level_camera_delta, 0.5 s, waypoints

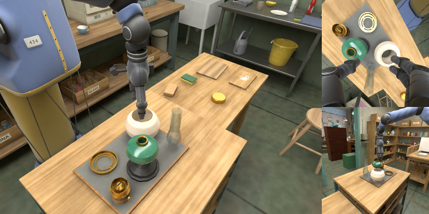R -58 489 591, 0 100 1, -21 -1 98, 82, tips 0 -53 177, 15 51 178, -15 51 178. Camera 746, 2 65 76, 100 -4 0

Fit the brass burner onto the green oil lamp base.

R457582329499457500501t500501500i500501500m500501500
